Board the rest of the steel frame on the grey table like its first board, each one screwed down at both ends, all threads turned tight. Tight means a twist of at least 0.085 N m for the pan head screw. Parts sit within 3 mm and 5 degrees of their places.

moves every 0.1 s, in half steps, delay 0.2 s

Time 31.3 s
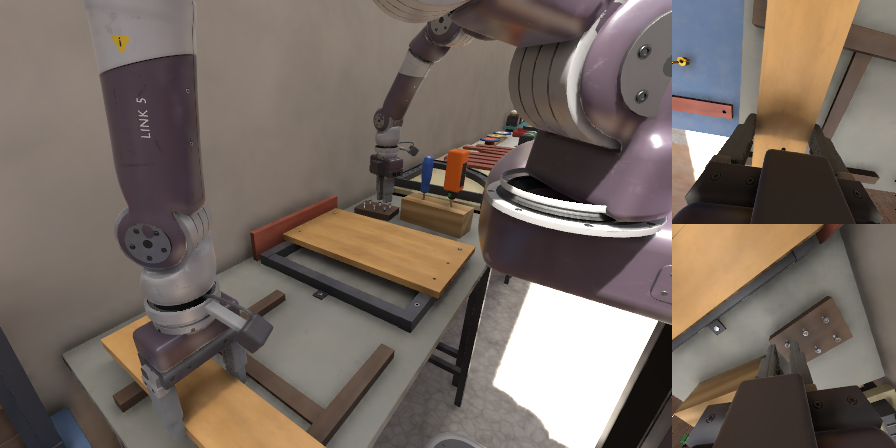C524 R538587484500600500450500587019e565476449 L463589323500600500561500579074e479463322

L555498596
L555496596
L555496598500502498500
L555494600
L553496600
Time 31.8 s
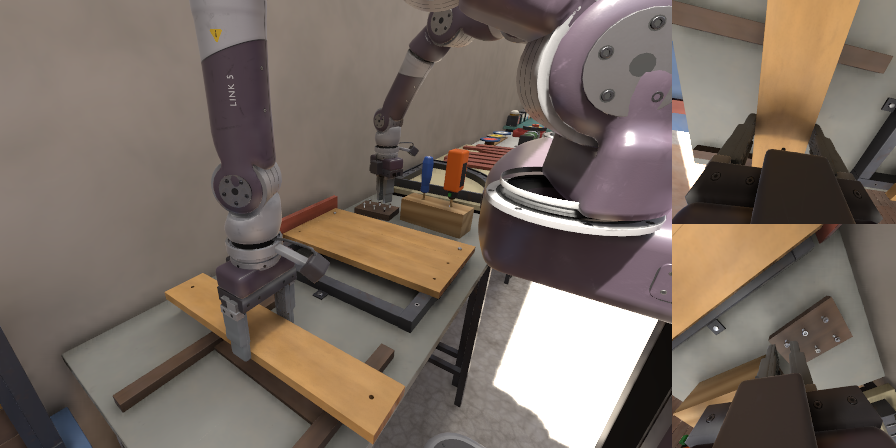C524 R538587484500600500450500587019e565476449 L477588348500600500561500579074e486461344

L551494600
L551494600
L551494600502502500500
L551496598
L547496596500502500500
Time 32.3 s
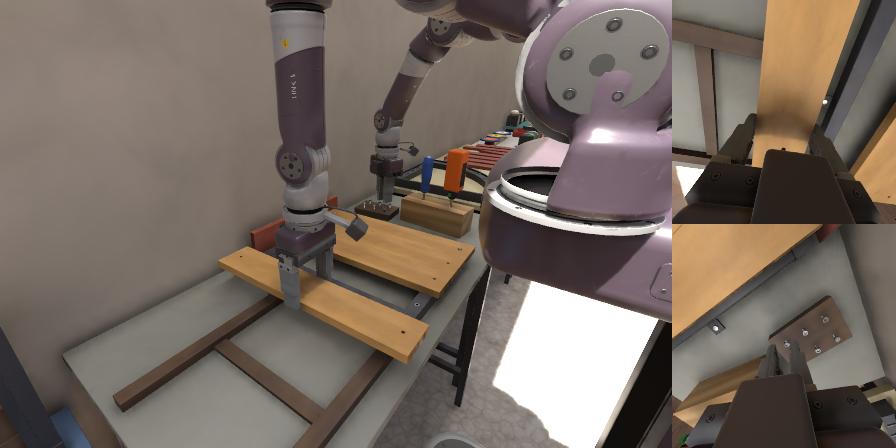C524 R538587484500600500450500587019e565476449 L492588373500600500562500579074e499461365

L540500583
L533506565
L523514538502502500500
L511518517
L504512504
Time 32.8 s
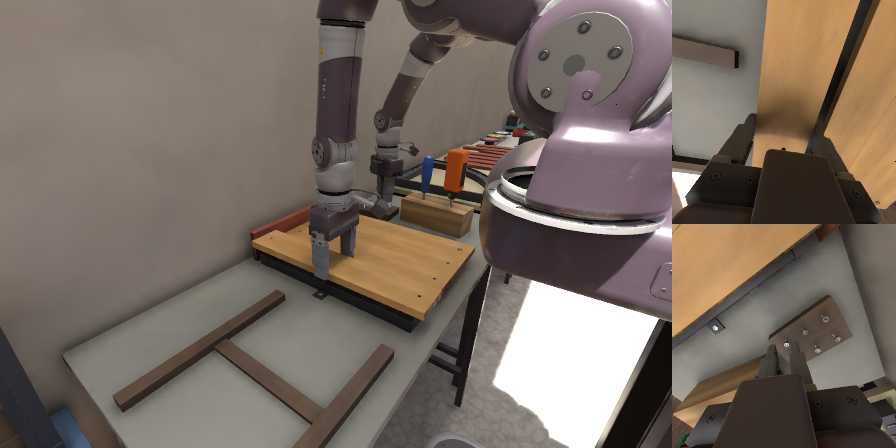C524 R538587484500600500450500587019e565476449 L501590392500600500562500578074e511464377

hold
hold
hold
L496504498
L490512499
L488514503
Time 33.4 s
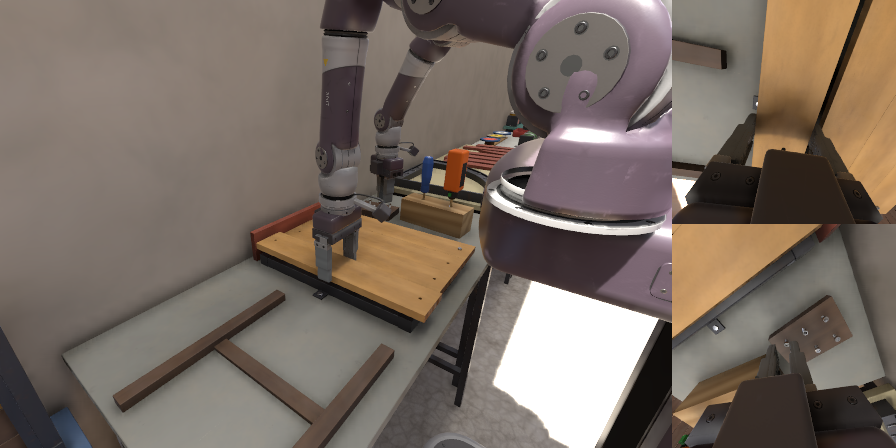C524 R538587484500600500450500587019e565476449 L502592393500600500563500578074e511467378

L490510505
L494506504
L498504500500500500510
L498502500
hold
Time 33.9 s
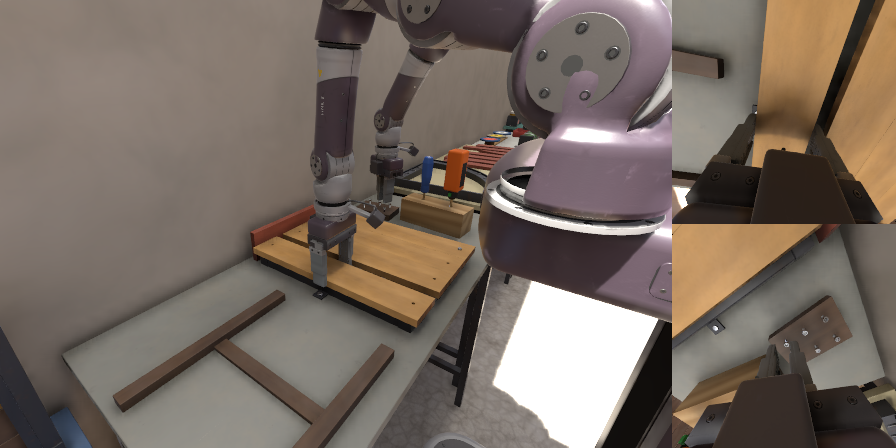C524 R538587484500600500450500587019e565476449 L499595394500600500563500578074e509470379

hold
L502498498502500498500
L504494498506500494500
L502490496511500491500
L500488496515500489500
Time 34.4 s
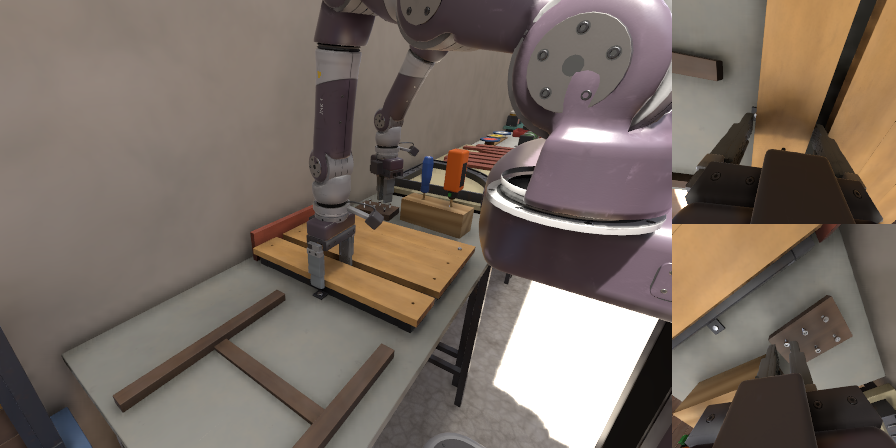C524 R538587484500600500450500587019e565476449 L499595394501600501563498578084e508470378

L500486498519500485500
L504486502521500483500e472496470
Re498502500 L509490509517502489500e483498487
L513494515
L515498517502500498500
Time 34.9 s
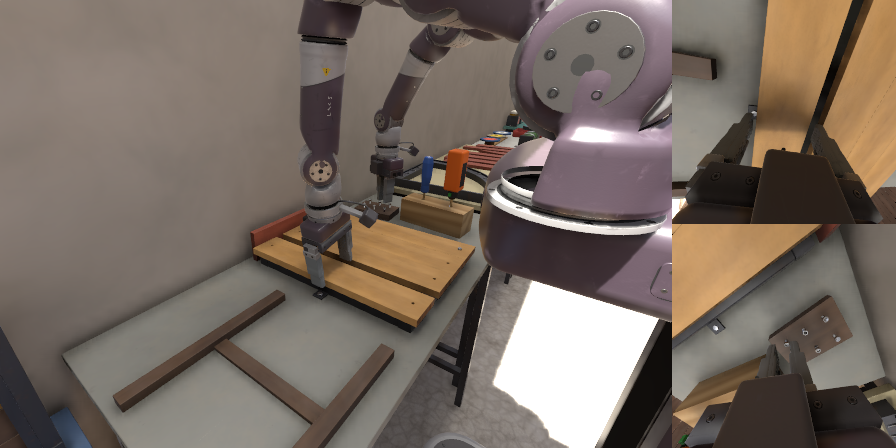C524 R538587484500600500450500587019e565476449 L500592395513598516561479576084e503468372

L515498515
L513500511
L510498507
L506498502
L502498500
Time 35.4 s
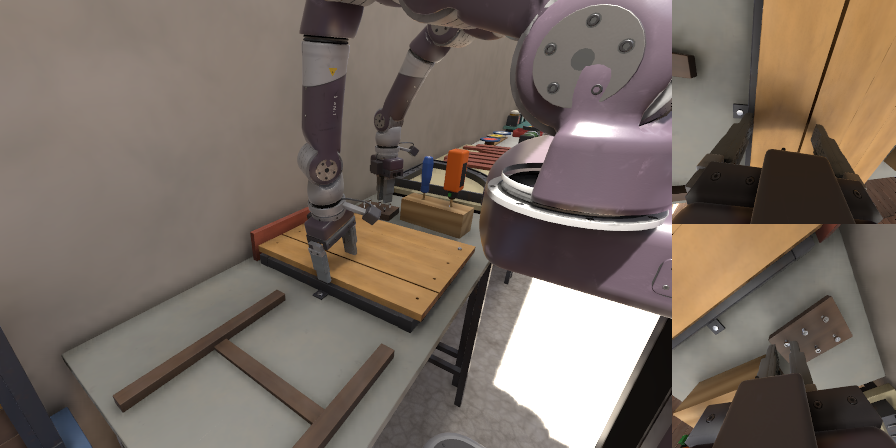C524 R538587484500600500450500587019e565476449 L503592399514597517561477576084e505468375

hold
hold
L498492496
L497482492
L497476490494500504500
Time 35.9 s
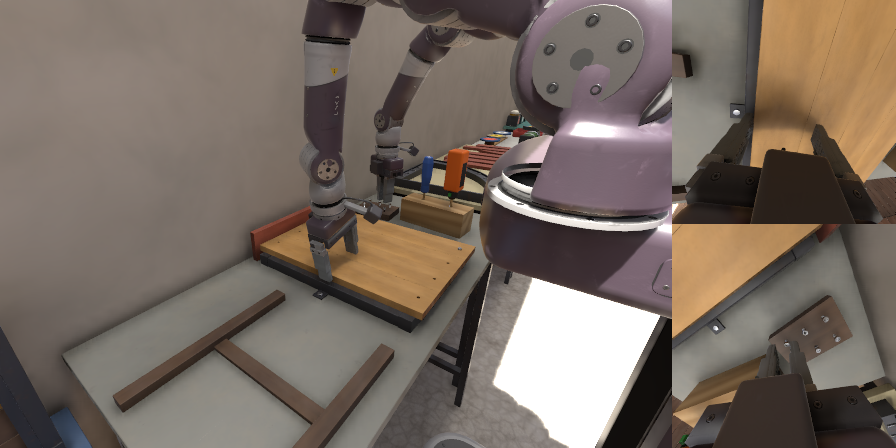C524 R538587484500600500450500587019e565476449 L503592399514597517561477576084e505468375

L497474490487500509500
L497470490483500515500
L497468490483500517500
L491466481483500515500
L475466452487500511500
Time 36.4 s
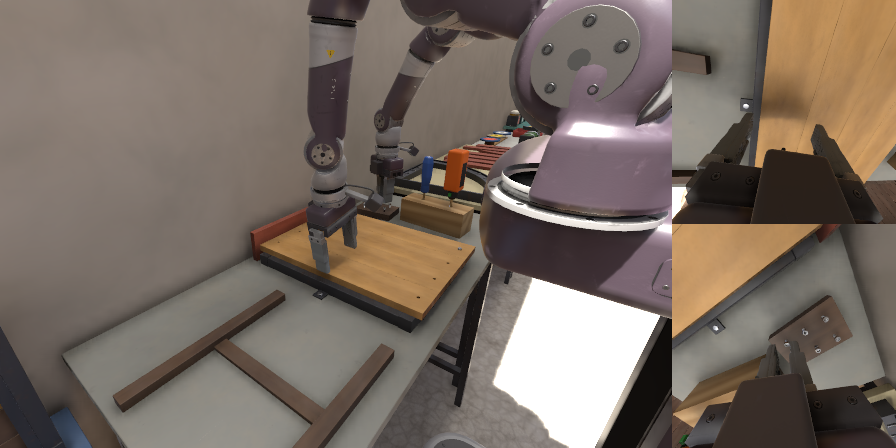C524 R538587484500600500450500587019e565476449 L502585397507599508562489577084e510461375

L457466425491500507500
L449474404
L447480398
L447482396
L447482396
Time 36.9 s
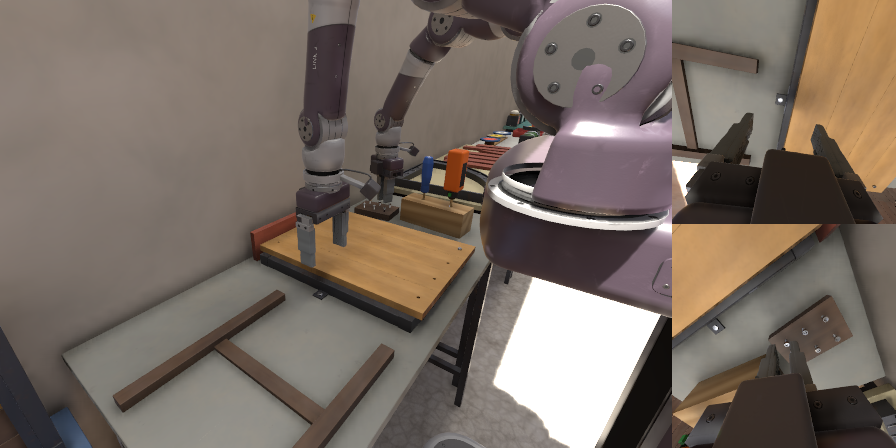C524 R538587484500600500450500587019e565476449 L493578381500600501563500578084e505452364

L447482398
L451484402
L458486413
L465488427
L476492448
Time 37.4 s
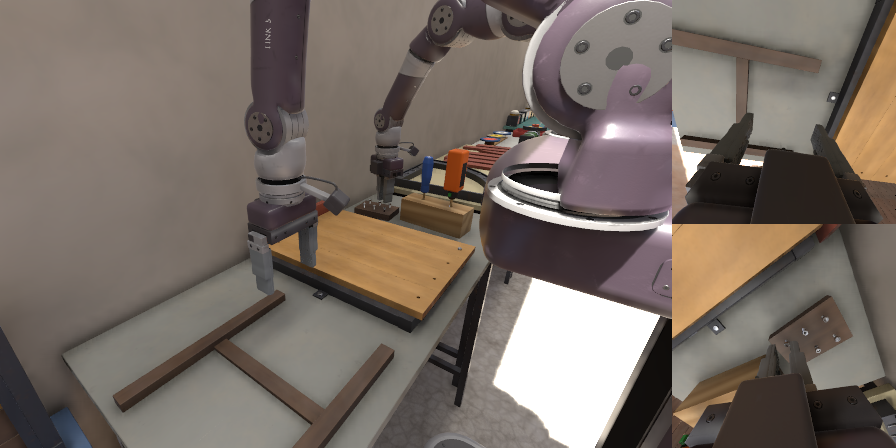C524 R538587484500600500450500587019e565476449 L479573356500600501563499578084e495448345

L486494467
L493496483
hold
hold
R502500498
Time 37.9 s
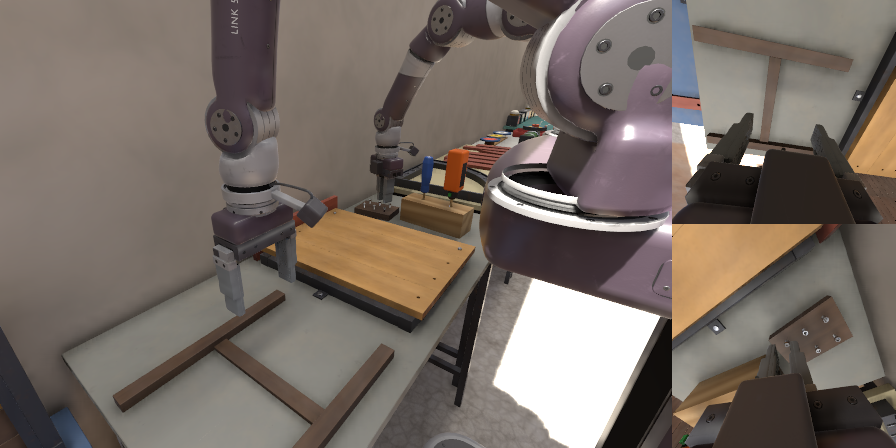C524 R538587484500600500450500587019e565476449 L474572347500600501563499578084e493447339

R500508500
R498518502
R498524502
R498524502
R500518500
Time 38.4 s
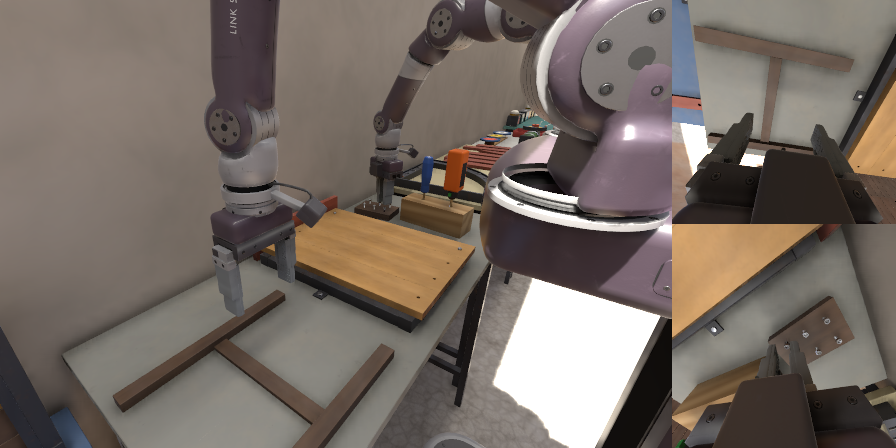C524 R538590485500600500450500587019e564479450 L474572347500600500563500578084e493447339

R502512500
R502506498
hold
hold
R502498500500500500482
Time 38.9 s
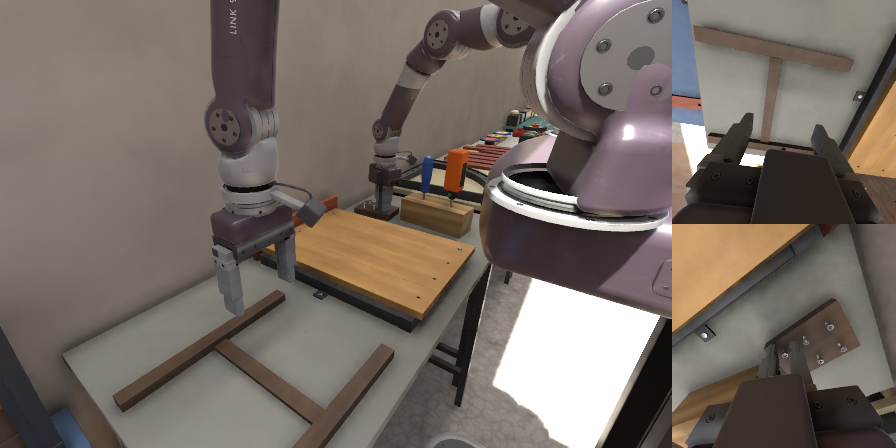C524 R538594485500600500450500587019e564482451 L474572347500600500563500578084e493447339

hold
hold
R500498498
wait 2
R502498498
hold
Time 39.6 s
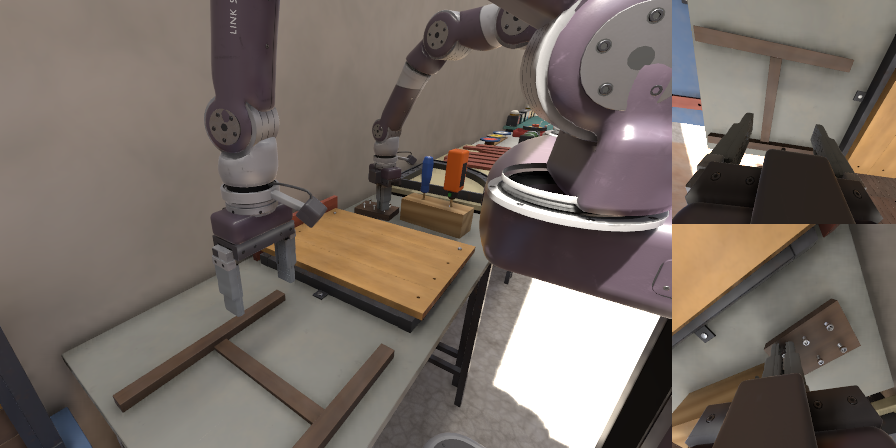C524 R538594485500600500450500587008e564482451 L474572347500600500563500578084e493447339

hold
R502482498
R502462498
R500438496500496500500
R501424488500494500500
R499426456500492500500
R500440420498490500500
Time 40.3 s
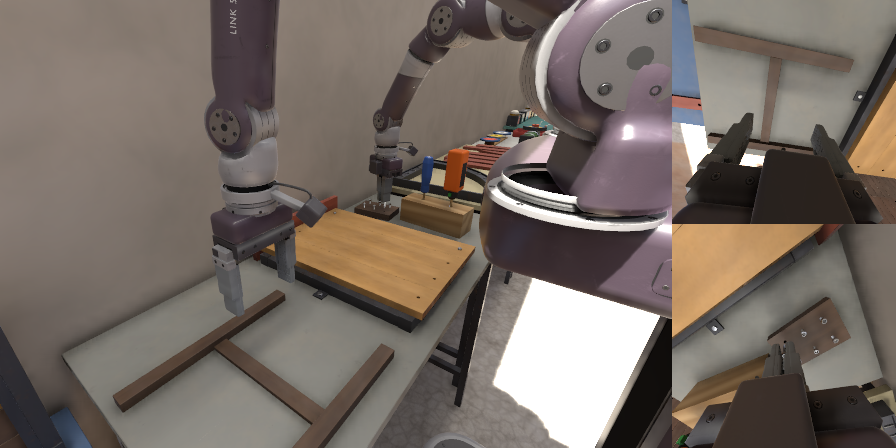C524 R538583484500600500448500585008e565472448 L474572347500600500563500578084e493447339

R499456398498488500500
R500466390498486500500
R500476386498486500500
R500484384498488500500
R500492384498488500500
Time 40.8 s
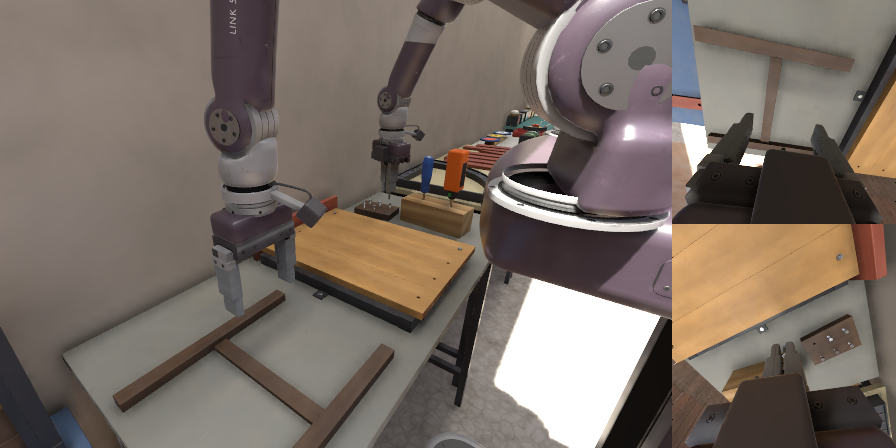C524 R537572459499600501439499579008e564455433 L474572347500600500563500578084e493447339

R500498384498490500500
R498502384498490500500
R498506386498490500500
R500508386498492500500
R500510386498492500500
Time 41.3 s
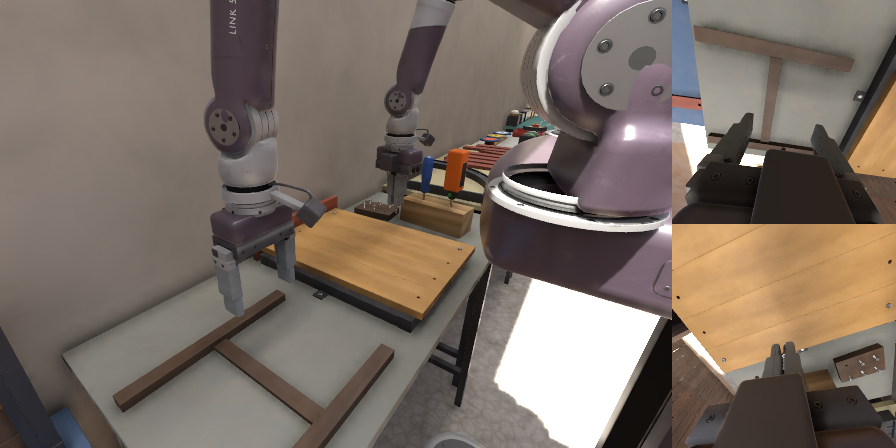C524 R536571429500600501432499573008e560450416 L474572347500600500563500578084e493447339

R500512386498490500500
R500514384498490500500
R500514384498490500500
R500512386498490500500
R500512388498490500500
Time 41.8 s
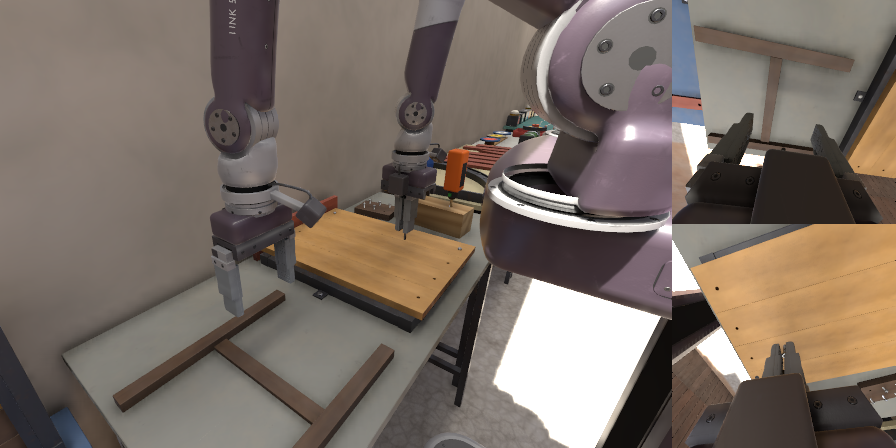C524 R535575399500600501426500567008e555451396 L474572347500600500563500578084e493447339

R500514390498490502500
R501518406498492502500
R501520426498494500500
R501522454498496500500
R502524478
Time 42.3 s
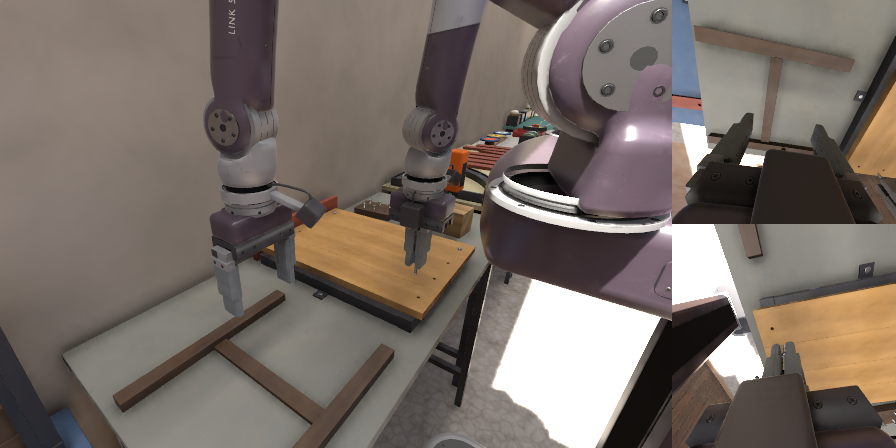C524 R535579373500600501421500562008e553455377 L474572347500600500563500578084e493447339

R502516494
hold
hold
hold
R504506496
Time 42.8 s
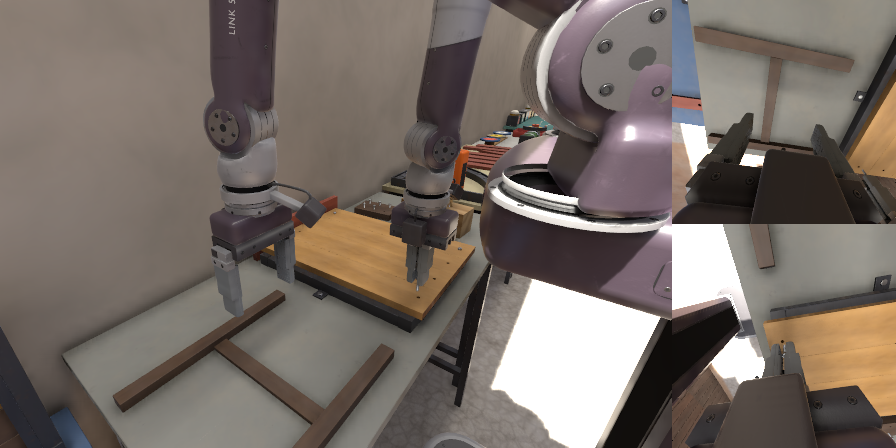C524 R535582370500600500421500561008e552458375 L474572347500600500563500578084e493447339

R504514494
R504514494
R504510498
R502508500
R502506500
R502504500
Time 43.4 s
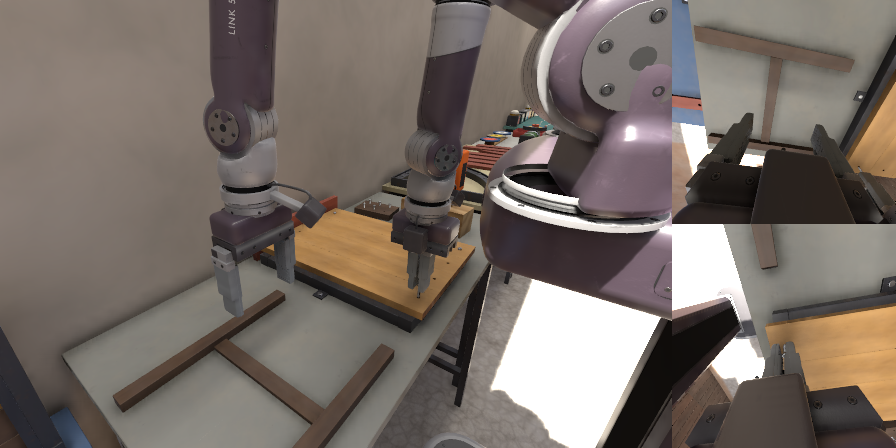C524 R535585369500600500421500561008e550461374 L474572347500600500563500578084e493447339

hold
hold
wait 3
R504498502
hold
hold
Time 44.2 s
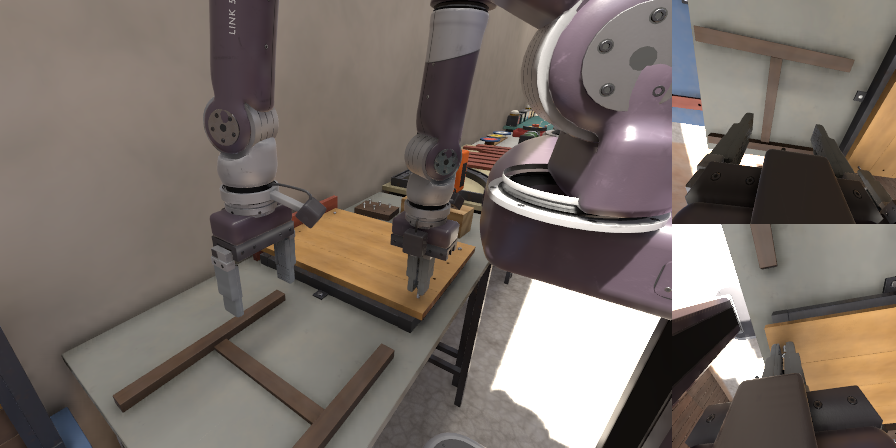C524 R535586369500600500421500561008e550461374 L474572347500600500563500578084e493447339

hold
R502506498
R502512498
R502508498
R500502498
hold
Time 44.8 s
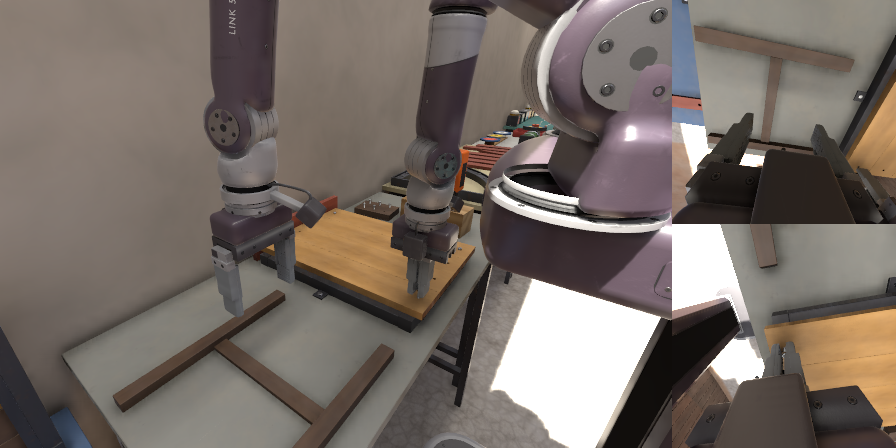C524 R535588369500600500421500561008e549463373 L474572347500600500563500578084e493447339

R502498498500500500510
R502498498
hold
hold
R502496500
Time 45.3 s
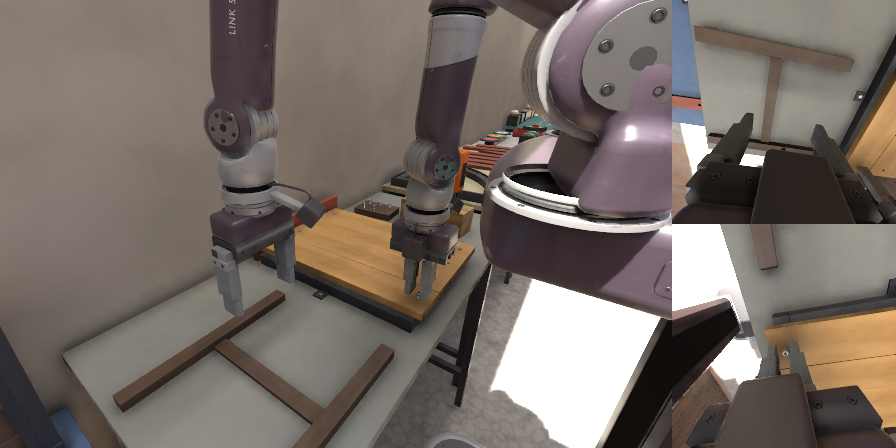C524 R535588369500600500421500561018e549463373 L474572347500600500563500578084e493447339

R504478506
R503462520
R502462554
R502474588500502500500
R502484608
R504488615
